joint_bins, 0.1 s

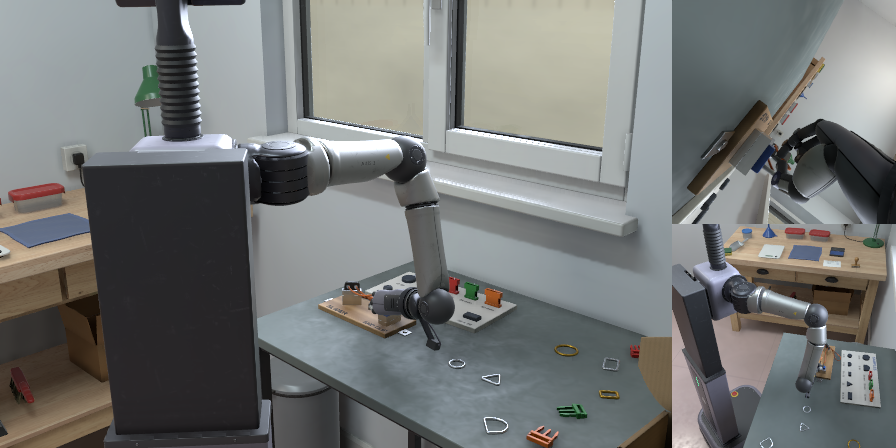R joints 93 54 -23 98 -89 97 -85, 310 -368 58, 95 -9 -30, 9 100 0, 0, tips 10 31 91, 16 45 93, 5 38 52, -8 36 47. Torso joints 825. Base. Camera -1234 -214 742, 95 -3 -31, -4 -100 -2

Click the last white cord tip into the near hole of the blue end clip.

128 128 128 128 128 128 128 18 129 125 128 128 131 127 128 128 130 128 128 130 128 128 128 128
